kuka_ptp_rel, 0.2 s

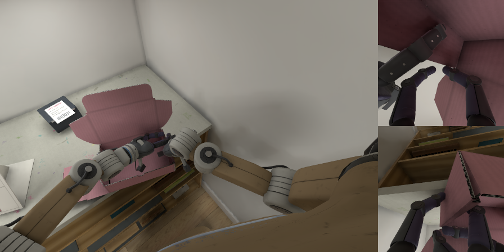R joints 13 8 -38 91 11 -71 -62, 447 -144 25, 50 3 -86, 0 100 4, 4, tips 0 3 144, 0 24 145. L joints 41 -6 -58 40 -22 5 -46, 484 -135 84, 39 -83 -40, 78 53 -33, 13, tips 0 11 143, 0 -18 147. Torso joints 592. Base. Head -27 52. Camera 80 -34 655, 55 -28 -79, -46 -89 0

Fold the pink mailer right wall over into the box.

R: GRIP(0.0)
R: SET_thumb({thumb_x 0.0, thumb_y 2.8, thumb_z -3.0})
R: SET_index({index_x 0.0, index_y -5.2, index_z -2.5})
L: PTP_REL {A1 -0.25, A2 0.75, A3 0.27, A4 1.83, A5 -0.29, A6 -1.03, A7 0.30}
L: GRIP(41.2)
L: SET_thumb({thumb_x 0.0, thumb_y 9.4, thumb_z -0.6})
L: SET_index({index_x 0.0, index_y -4.8, index_z 0.5})
